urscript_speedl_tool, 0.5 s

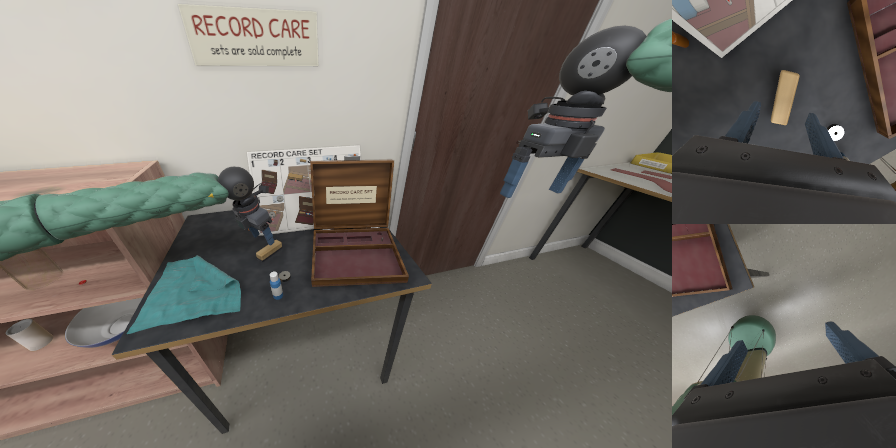R 405 197 422, 0 100 0, 98 0 18, 110. L -240 447 586, 12 98 16, 82 0 -57, 64. Base. Camera 530, 0 56 83, 100 0 0

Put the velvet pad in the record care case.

speedl(in_tool([-0.001, 0.000, 0.000, 0.00, 0.00, 0.00]), a=5) # right
rq_move(0) # right
speedl(in_tool([0.001, 0.001, 0.040, 0.00, 0.00, 0.00]), a=5) # left
rq_move(135) # left
set_base([0.000, 0.000, 0.000])
